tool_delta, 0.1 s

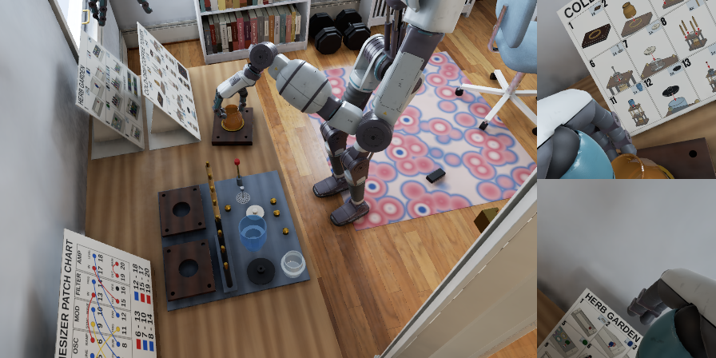R -440 700 1150, 0 100 0, -91 0 -41, 119, tips 21 -14 152, 30 130 154, 6 130 155. L -141 1063 1112, -3 100 -1, 91 4 40, 48, tips 22 -23 153, 34 -90 155, 9 -91 155. Base. Camera 1162, 0 80 60, 100 1 0

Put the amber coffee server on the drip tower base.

R500500500t500500500i500500500m500500500 L500500500500500500501t500500500i500499500m500500500 B500500500
